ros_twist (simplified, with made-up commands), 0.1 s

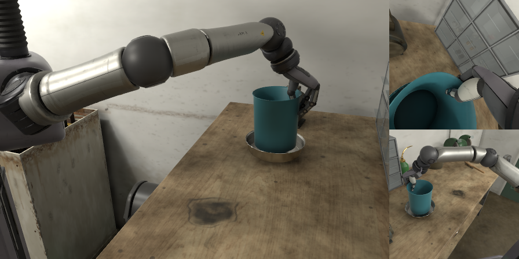R 656 -290 130, -3 9 -100, 87 -50 -7, 0, tips 13 33 104, 17 43 106, 2 41 104, -10 38 102. Camera 119 -909 437, 35 84 -42, 92 -40 -2

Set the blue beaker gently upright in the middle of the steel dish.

twist: {linear: {x: -0.001, y: -0.001, z: -0.028}, angular: {x: 0.00, y: 0.00, z: 0.00}}
gripper: {position: 0.000}
thumb: {thumb_x: 0.000, thumb_y: 0.000, thumb_z: 0.000}
index: {index_x: 0.000, index_y: 0.000, index_z: 0.000}
middle: {middle_x: 0.000, middle_y: 0.000, middle_z: 0.000}
ring: {ring_x: 0.000, ring_y: 0.000, ring_z: 0.000}
